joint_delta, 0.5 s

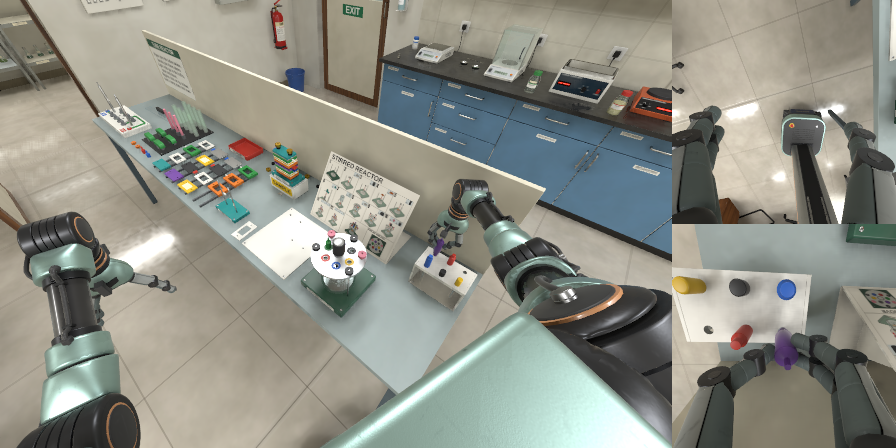R joints 23 45 46 44 -77 -55, 457 -629 180, 5 2 -100, 91 42 6, 15, tips 0 -17 145, 12 15 146, -12 16 146. L joints 39 -2 73 -2 -112 91, 603 217 322, 0 0 -100, 0 -100 0, 126, tips 0 75 145, 12 -74 147, -12 -74 147. Torso joints 933. Base. Head -29 47. Camera 125 -41 907, 59 -33 -74, -49 -87 0

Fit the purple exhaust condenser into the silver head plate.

R481473691469383578486t500509497i500493498m500493498 L501501498501501500500 B500500500 E499500
